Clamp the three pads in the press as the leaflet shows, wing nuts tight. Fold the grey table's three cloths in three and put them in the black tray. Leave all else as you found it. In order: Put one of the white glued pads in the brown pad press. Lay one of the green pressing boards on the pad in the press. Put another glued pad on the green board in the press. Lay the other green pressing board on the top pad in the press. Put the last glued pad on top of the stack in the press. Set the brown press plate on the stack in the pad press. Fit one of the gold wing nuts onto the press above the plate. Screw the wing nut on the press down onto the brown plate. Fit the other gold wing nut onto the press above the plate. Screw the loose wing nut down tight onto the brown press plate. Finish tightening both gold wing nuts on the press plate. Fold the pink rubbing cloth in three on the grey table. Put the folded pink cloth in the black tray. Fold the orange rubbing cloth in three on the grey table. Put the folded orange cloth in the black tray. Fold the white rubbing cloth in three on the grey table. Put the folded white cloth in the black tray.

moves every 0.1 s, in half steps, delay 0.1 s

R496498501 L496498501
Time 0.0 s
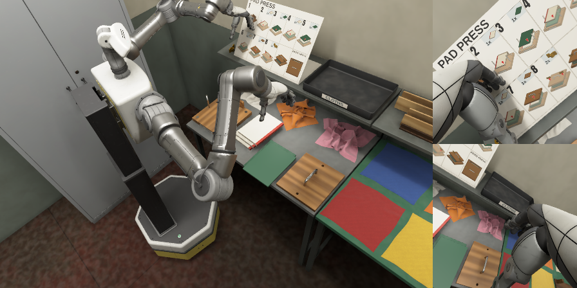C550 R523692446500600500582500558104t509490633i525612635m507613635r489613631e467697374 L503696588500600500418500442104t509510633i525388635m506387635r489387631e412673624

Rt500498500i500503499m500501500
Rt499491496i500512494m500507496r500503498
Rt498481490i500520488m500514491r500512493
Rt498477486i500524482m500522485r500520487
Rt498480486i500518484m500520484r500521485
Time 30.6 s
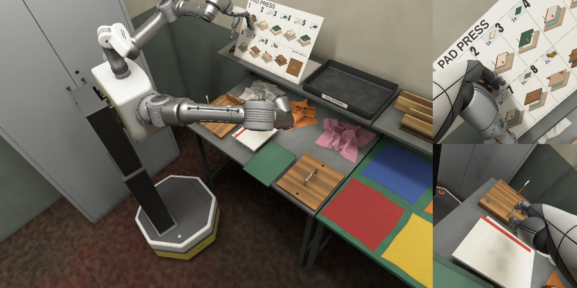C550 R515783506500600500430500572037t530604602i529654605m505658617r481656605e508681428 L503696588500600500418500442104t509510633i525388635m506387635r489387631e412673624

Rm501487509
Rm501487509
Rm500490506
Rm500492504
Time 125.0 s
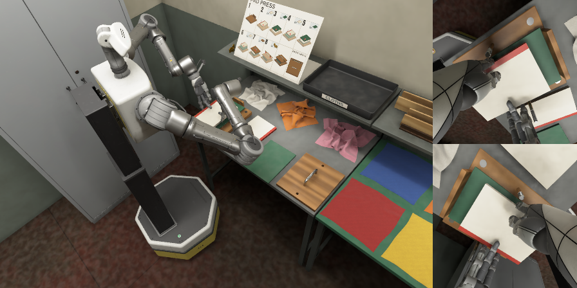C550 R460776558434534567521594473023t530604601i529658601m506628633r481660600e496747444 L456777565569534436530406483022t530395601i529342601m506372633r481338598e370703647

hold
hold
hold
R491500505 L506500491
R491504505 L508504491
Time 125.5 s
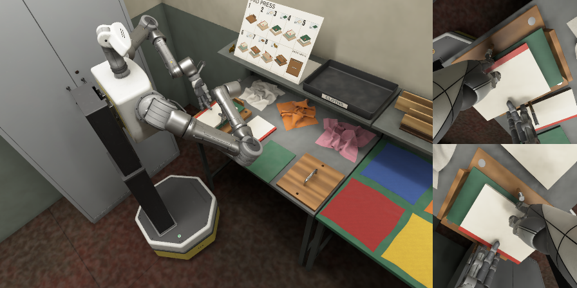C550 R460777558435534568522594473023t530604601i529658601m506628633r481660600e496748444 L456778565569534436530406483022t530395601i529342601m506372633r481338598e370704647

R491508505 L506506491
R491508503 L506504491
R491506503 L506504491
R491504505 L506502491495500493500
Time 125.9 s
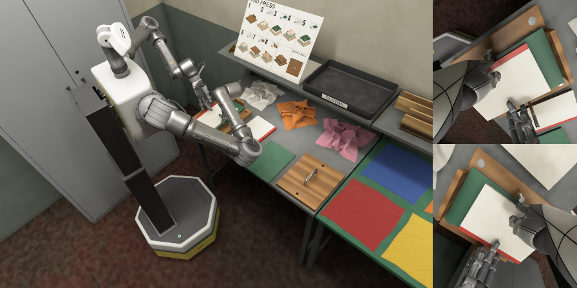C550 R460779558435534567522594473023t530604601i529658601m506628633r481660600e495749443 L456780565569534436530406483022t530395601i529342601m506372633r481338599e370705647

Li500505505
L506500491
Rr500497505
hold
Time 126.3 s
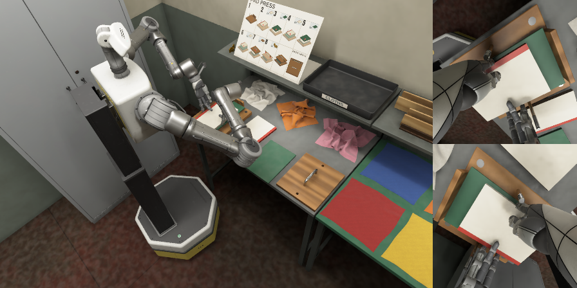C550 R460780558435535567522594473023t530604601i529658601m506628633r481660600e495749443 L456780565569534437530406482022t530395601i529343602m506372633r481339599e371705647

R493498503 L503500492493500493500
R501500494 L496500499
R507500483 L485500508
R501500470503500509500 L471500503490500496500r500502503
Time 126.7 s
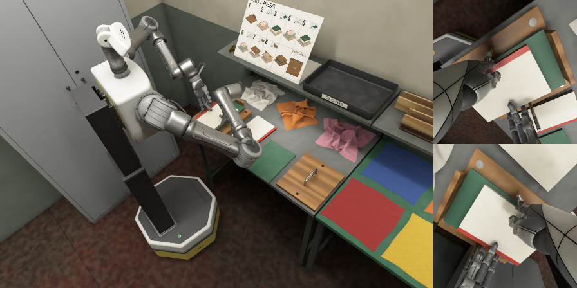C550 R462780556434533568521594474021t530604601i529655605m506628633r481658604e495749441 L455781566569533436530406483020t530395601i529347607m506372633r481341603e368705647

R489498458498500510500r500499501 L459500491490500500500i500498498r500502502
R473498455494500509500i500502497 L451498476489500504500
R461498457492500511500 L451498463489500506500
R456498458492500511500 L454500460490500509500
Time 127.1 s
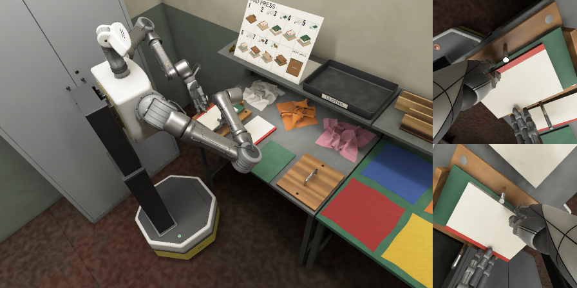C550 R457780548433531567514594470020t530604601i528652608m506628633r481657605e494748434 L446780562569531434532406490021t530395601i529345605m506372633r482346609e362707648

R456498458490498511500 L456500458490500511500
R456500458490498511500 L457500456490500511500e506500501
R456500460490498511500 L458500458490500509500e538458500
R455498466492498509500 L462500459490500509500e561440496
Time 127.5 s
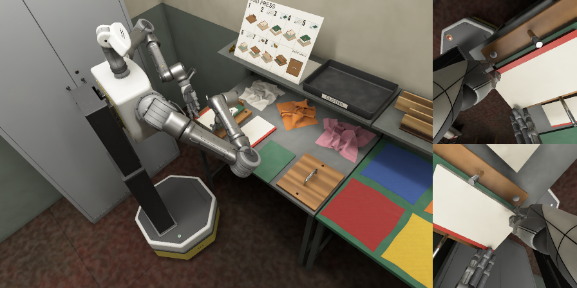C550 R448780539430531565507593464020t530604601i528652608m506628633r481657605e492748429 L437781554567531432539408496021t530395601i529345605m506372633r482347609e364706648

R459498477493498507500 L472500461492500509500e562450494
R464500496495500505500 L492500464e550482492
R467500513 L509500469497502504500
R472500520 L516500474
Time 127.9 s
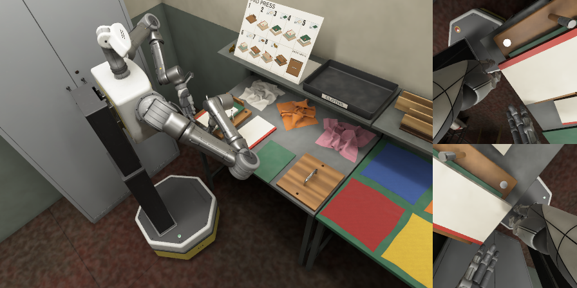C550 R440780538429530563504592461020t530604601i528652608m506628633r481657605e491751430 L435781546566531431543409500021t530395601i529345605m506372633r482347609e375702646

R481500517 L515500480
R488498508 L508498487
hold
R496498499
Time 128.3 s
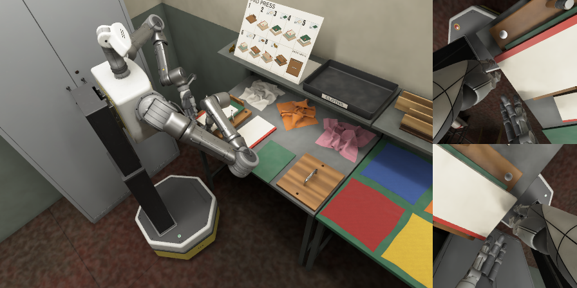C550 R438780540429530563504592461020t530604601i528652608m506628633r481657605e491752433 L437781544565531431543410500021t530395601i529345605m506372633r482347609e379703645

hold
R498500500
hold
R500500498 L500500500
R500500498 L500500498
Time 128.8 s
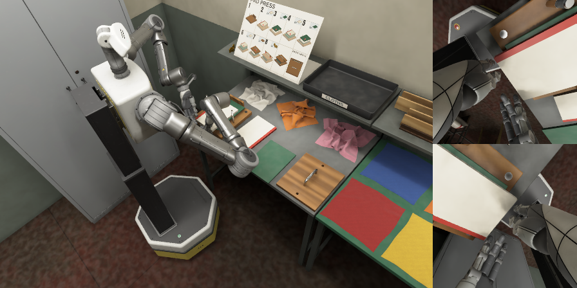C550 R438780540429530563504592461020t530604601i528652608m506628633r481657605e491752433 L437781544565531431543410500021t530395601i529345605m506372633r482347609e379703645

hold
hold
hold
R503500505 L503494505
R511500510 L509490510
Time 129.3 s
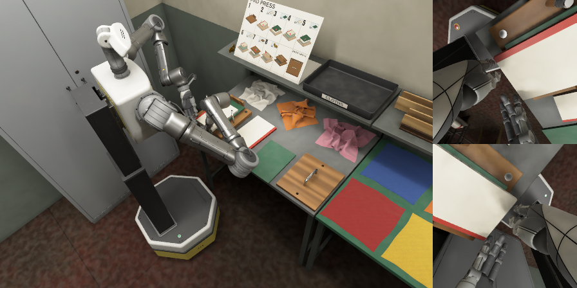C550 R438780540429530563504592461020t530604601i528652608m506628633r481657605e491752433 L438781544565531431543410500021t530395601i529345605m506372633r482347609e379702645

R516498515 L514492513
R515498517 L516496515
R517498517 L517498517
R517498517 L517498519
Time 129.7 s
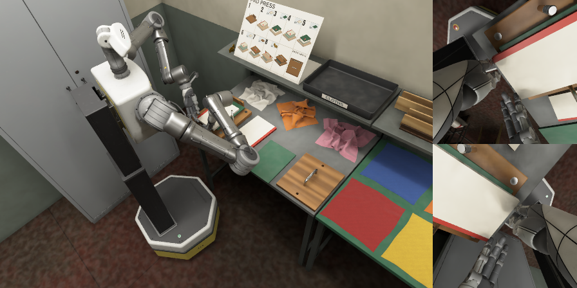C550 R442780544429530563504592461020t530604601i528652608m506628633r481657605e492751436 L441780547565531431543410500021t530395601i528345605m506372633r482347609e380697645

R515498517 L517498517
R514498514 L515498517
R512498512 L514498514
R512500512 L510498512
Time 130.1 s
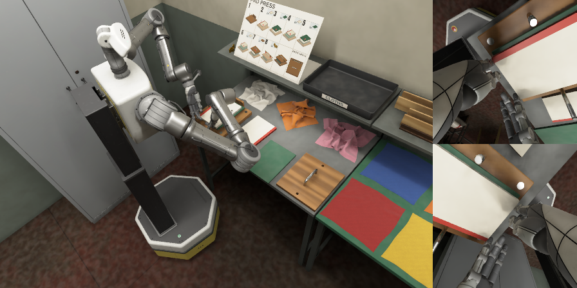C550 R445780547429530563504592461020t530604601i528652608m506628633r481657605e493751438 L444780550565531431543410500021t530395601i528345605m506372633r482347609e381694644

R509498510 L509498510
R507498507500500500500 L507500507
hold
L500498500
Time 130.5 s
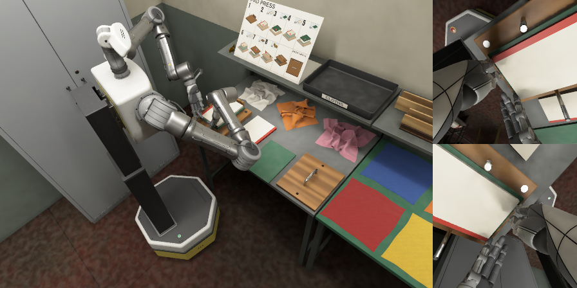C550 R447780549429530563504592460020t530604601i528652608m506628633r481657605e494750440 L446780553565531431543410500021t530395601i528345605m506372633r482347609e382691644

hold
hold
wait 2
R502482486498502500500 L490482488503506494500
R509466471496506499500 L486468475506512491500
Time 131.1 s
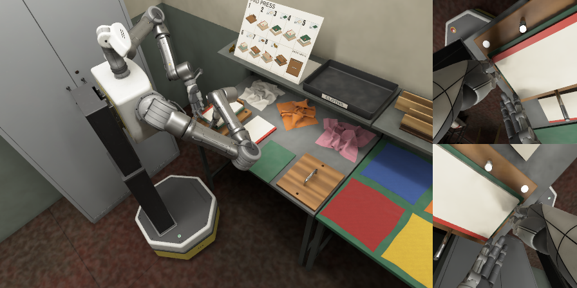C550 R447780549429530563504592460020t530604601i528652608m506628633r481657605e494750440 L446779552565531431543410500021t530395601i528345605m506372633r482347609e382690644

R528468454 L503466456506512491500
R546482443501502496500 L530478442507510493500
R566494434503500494500 L554490434509506495500
R573500429503500492500 L568498432509502495500e591518454
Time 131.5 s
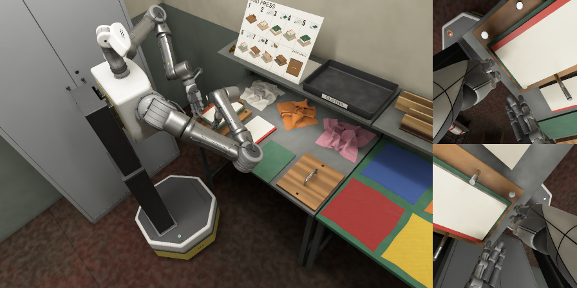C550 R454774539432533565505591459020t530604601i528652608m506628633r481657605e496741427 L449774543561531427537407492021t530395601i529345605m506372633r482347609e393689639

R575502429503500492500 L570502431509500497500e590522446
R572502431501500492500 L568502432509500497500e591510440
R572502431501500492500 L568502434509500495500e588502434
R572502431503498492500 L570502435509500495500
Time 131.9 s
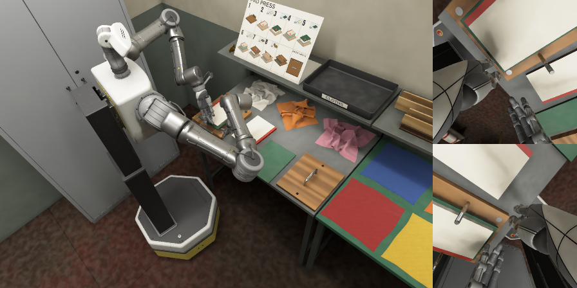C550 R469775527433534566508592461020t530604601i528652608m506628633r481657605e495733415 L462774531561534428536407487021t530395601i529345605m506372633r482347609e407692631

R572502431503498492500 L570502433509500495500
R572502431502500490500 L570500435509498495500
R572502431502500490500 L568500436509498497500
R570502433501500492500 L568500434509500497500
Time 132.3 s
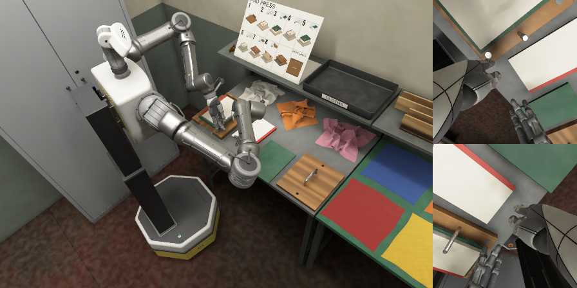C550 R486776510435537566515592463020t530604601i528652608m506628633r481657605e490720400 L480776515562537431532407480021t530395601i529345605m506372633r482347609e427690610

R572502433503500492500 L570502435509500495500e555492412
R572502431504500490500 L570502435509500495500
R572504433502500490500 L569508439509500497500
R572504435499500492500 L571510441508500499500
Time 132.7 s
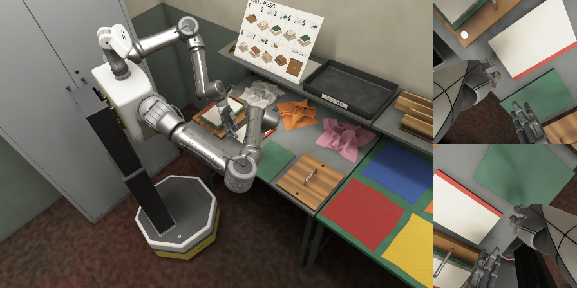C550 R502777496437539567520592465020t530604601i528652608m506628633r481657605e487713393 L495777502563539433530408475021t530395601i529345605m506372633r482347609e438687591

R573518441497500491500 L570522447508498503500
R574526448495500491500 L569526453509498506500e531490386
R568532455493500491500 L566528460509500506500e522516404
R561532464491500490500e506512511 L559528463507500505500e514550429
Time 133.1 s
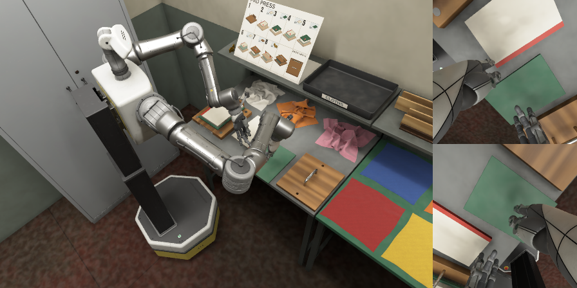C550 R518781484439543566525590464020t530604601i528652608m506628633r481657605e487712393 L510781491562545435533411469021t530395601i529345605m506372633r482347609e445686570

R547536471491500492500e509530518 L545534471505498505500e506574450
R538536480493500495500 L534534479504498503500e502576462
R523540486 L520536487e498576475
R513538492 L510536491502500500500e495570483
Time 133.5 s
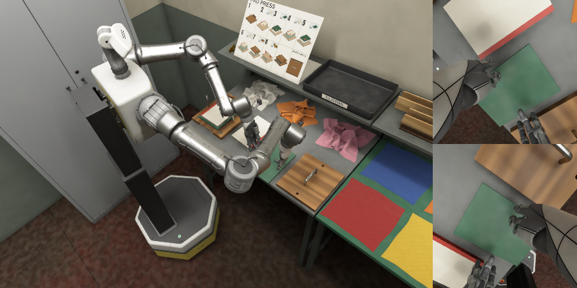C550 R529790478441549564529587460020t530604601i528652608m506628633r481657605e488717396 L520789485560549436536413467021t530395601i529345605m506372633r482347609e445700562

R505532497498502498500 L502530498e496560489
R498522502 L498522500502498500500e493542493
R494512501498500498500 L497512504
hold
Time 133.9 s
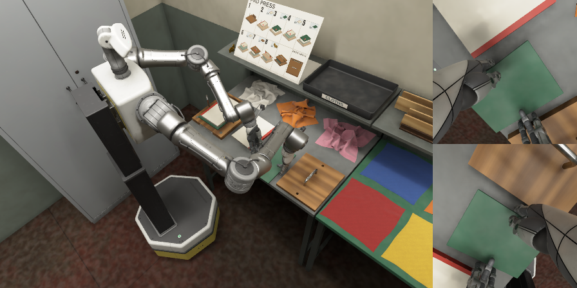C550 R530796477441550564529587459020t530604601i528652608m506628633r481657605e488720397 L521795484560550437536413466021t530395601i529345605m506372633r482346609e444708562

hold
hold
R495498503502500502500 L499502496
R493496505506500503500r499500499 L501504494496500497500e494528499
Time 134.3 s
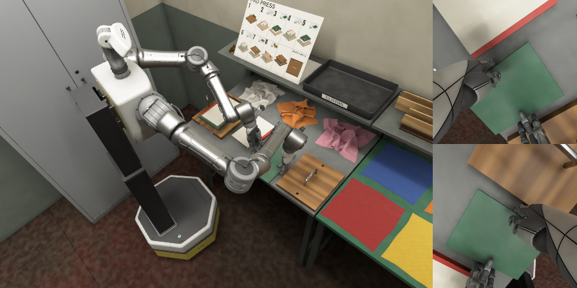C550 R530796477441550563530586459020t530604601i528652608m506628633r482656606e488721397 L521795484560550438536413466021t530395601i529345605m506372633r481346609e444709561

R493492505511500508500 L501500496491500490500e488544520
R493490503514500513500r500499501 L498492500486500486500e483552540
R495490505517500517500i500501499 L498490500481500483500i501501501e481556543
R493490505517500517500r500497504 L500490498481500483500e480554537
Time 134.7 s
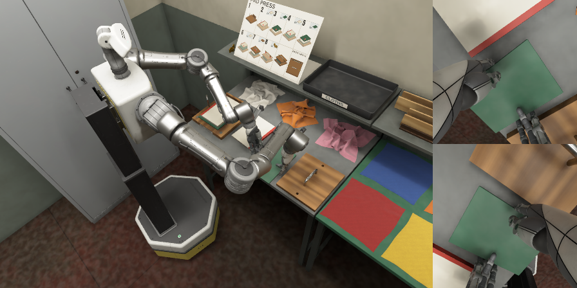C550 R530795477439543566525590464022t530604601i529656604m506628633r481659602e488722397 L521795483562543435532410470022t530395601i529343603m506372633r481343605e442717568

Ri499497503r500495506 L501494496486500486500i500504504r500502502e484538522
R491498507509502508500i499496504 L503496492489500490500i500505506r500503504
L503498492r500503504
hold
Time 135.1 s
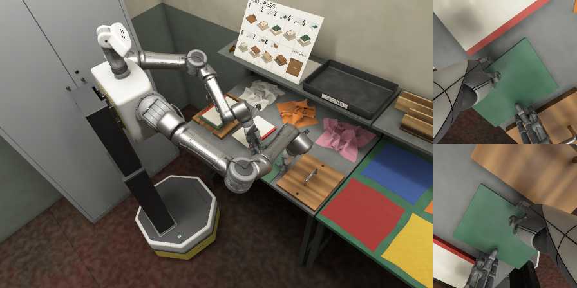C550 R530793477437538568521593469023t530604601i529658600m506628633r481661599e488722397 L521793484564538433528407474022t530395601i529342601m506372633r481341602e440719571

R490500509507500507500 Li500506507r500504504
R495496503512500512500 L498496500486498487500
R500494498517500517500i499496505 L493492505481498481500i500506508
R505490493522502524500 L488490510476500476500i500503503r500502502
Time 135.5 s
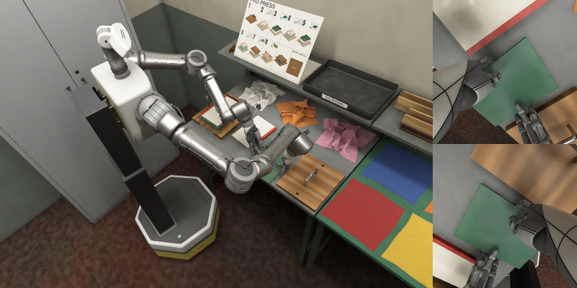C550 R531793476436534569519594471023t530604601i529658600m506628633r481661599e488723398 L520793484565534432525406477022t530395601i529343602m506372633r481342603e439722575

R508488489526502527500r501493509 L486486514472500473500
R510486488530500529500 L483484515468500470500i501502502
R510484488532500530500 L481482515467500470500
R510484488530500529500i499497504 L481482515468500470500i500502503
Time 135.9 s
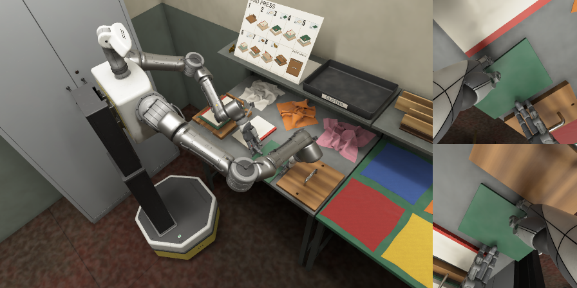C550 R534790473432514572505599485023t530604601i529658600m506628633r482661600e490728403 L517790488568514428511401491022t530395601i529342601m506372633r481341602e429736586

R508482489528502527500 L482480513470500471500i500503504r500503504
R503476496523502520500 L487476508476500476500
R498472502518500515500 L491470503483498483500
R493470503r500492509 L496466497488498488500
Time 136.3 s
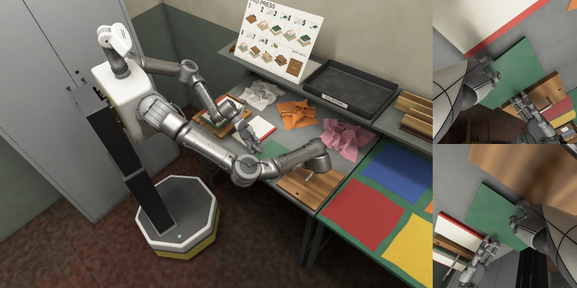C550 R537786470432496573492600498023t530604601i529659600m506628633r482661599e493730409 L514786492569495428498400505023t530395601i529341600m506372633r481340601e420747592

R491472507 L501470494r499504505
R490480509i499496505 L501478492
Rr501493509
Lr500505505
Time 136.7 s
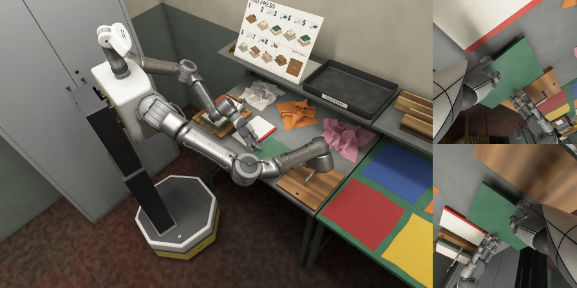C550 R538782469432494573490600499023t530604601i529658600m506628633r481660600e493729408 L513782492569493428497400506023t530395601i529341600m506372633r481340601e420746593

hold
R488494508
R480490509r501492509 L493488493
R472486511 L483484495
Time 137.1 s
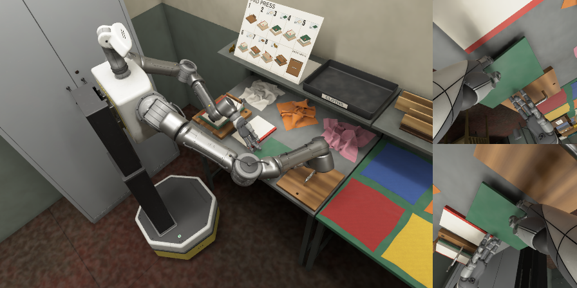C550 R537781469432494573490600499023t530604601i529658600m506628633r481661600e492729407 L513782492569493428497400506023t530395601i529342600m506372633r481341602e420746593

R459482513 L472478495
R453478514i499497504 L466476498e471532505
R445476513 L458472497e466534508
R441474512 L454470498e465534512
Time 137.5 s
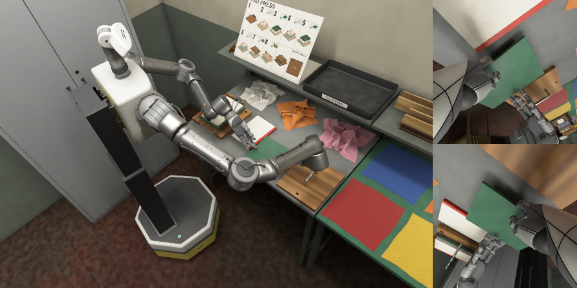C550 R530778470431494573491600499023t530604601i529659600m506628633r481661600e488726400 L505778493569494428497400506022t530395601i529342600m506372633r481341602e416748597

R435472513 L449470500e465532514
R435472515507504507500 L447468499491500492500e463532514
R434472517 L447468501e461530516
R434474521r501492510 L446472507e459528517
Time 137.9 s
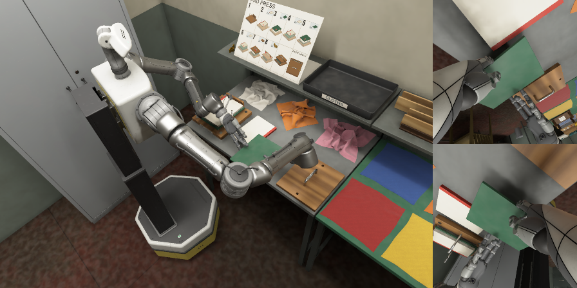C550 R518774472432494573491600499023t530604601i529659600m506628633r481661599e482720390 L494774494569493428497400506022t530395601i529342600m506372633r481341602e410749603

R435476527 L447476513e456528519
R437482536 L450480520e454526523
R440488541 L453484527493500493500e449526526
R441490547i499497504 L456488531i499502503r501504504
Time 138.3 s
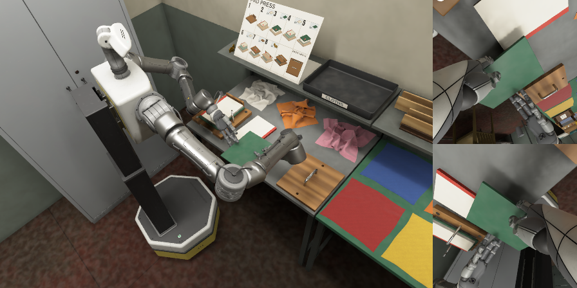C550 R508770477432494573491600499023t530604601i529659600m506628633r482661600e479715386 L483771500569493428497400506022t530395601i529342600m506372633r481341602e403750610

R445492550r501491510 L458490533
R447494552 L459492536
R447496552 L459494538i500503504r500504504
R446496554 L459494538
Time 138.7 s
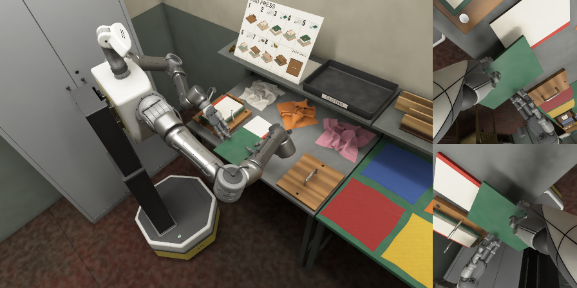C550 R498770486432494573490600499023t530604601i528659600m506628633r482660600e479715386 L474770508568494427497400506023t530395601i528341600m506372633r481341602e394749619

R446494554 L459494538
R446494554 L459494538
R447496552 L459494538e429516525
R447496552 L459492538
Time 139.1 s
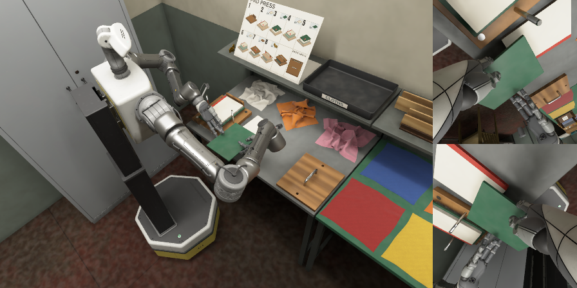C550 R490770495432494573490600499023t530604601i528659600m506628633r482660600e479717387 L465770518568494427497400506023t530395601i529341600m506372633r481341602e383747627

R447494552r500492510 L461494538
R446494554 L459494538
R446496554i500498503 L459494536
R444496553 L459494538
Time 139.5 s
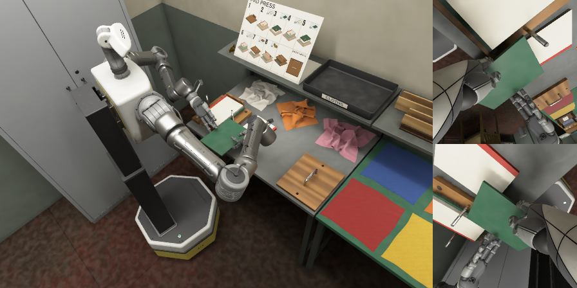C550 R481770504432494573490600499023t530604601i528659600m506628633r481661600e481721389 L456770527568494427497400506023t530395601i529341600m506372633r481341602e371743634

R445494552i500497504r501491511 L459494538
R447494552 L459494538
R447496552 L459494538
R446496554 L459494538
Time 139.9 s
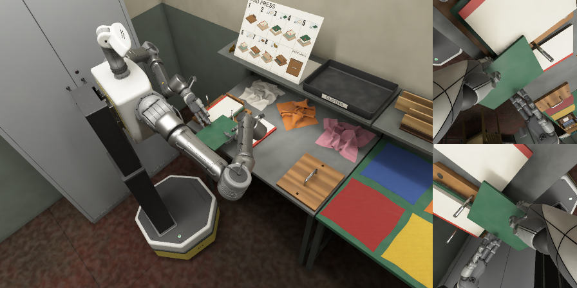C550 R472770513432494573490600499023t530604601i529659600m506628633r482661600e483725393 L447770536569493427497400506023t530395601i529341600m506372633r481341603e358737640

R446494554r500491510 L459494536
R446494554i500498503 L461494536
R501498496500500500500r500489512 L500494502498500498500i500504505r499503503
Ri500494507r499493509
